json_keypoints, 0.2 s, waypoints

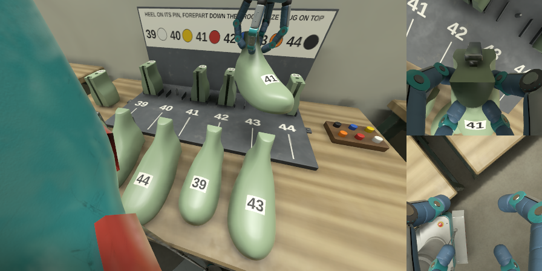R 383 -325 225, 31 -1 -95, -72 -66 -23, 65, tips 0 -40 123, 39 0 123, 0 39 123, -39 0 123. L 457 285 234, 3 8 -100, 93 36 6, 33, tips 0 25 122, 28 0 122, 0 -22 122, -21 0 121. Base. Head 51 43. Camera 129 64 311, 46 57 -68, 78 -63 0
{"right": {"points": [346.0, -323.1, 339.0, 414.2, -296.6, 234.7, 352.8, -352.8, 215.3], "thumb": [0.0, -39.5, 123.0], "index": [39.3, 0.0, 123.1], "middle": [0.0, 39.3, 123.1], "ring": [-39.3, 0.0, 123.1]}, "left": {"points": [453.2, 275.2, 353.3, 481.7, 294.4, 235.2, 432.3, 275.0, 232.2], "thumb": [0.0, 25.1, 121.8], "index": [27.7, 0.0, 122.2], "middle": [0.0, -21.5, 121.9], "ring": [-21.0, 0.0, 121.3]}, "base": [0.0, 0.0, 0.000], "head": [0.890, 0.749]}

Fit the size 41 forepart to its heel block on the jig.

{"right": {"points": [346.2, -322.5, 339.7, 413.5, -296.0, 234.7, 351.8, -353.2, 216.1], "thumb": [0.0, -39.4, 123.0], "index": [39.5, 0.0, 123.1], "middle": [0.0, 39.5, 123.1], "ring": [-39.5, 0.0, 123.1]}, "left": {"points": [439.9, 325.6, 363.4, 463.5, 337.3, 244.7, 426.0, 329.1, 242.7], "thumb": [0.0, -2.3, 105.9], "index": [-12.3, 1.0, 95.2], "middle": [0.5, 10.7, 99.5], "ring": [10.3, 0.5, 99.2]}, "base": [1.2, 0.0, 0.000], "head": [0.880, 0.749]}
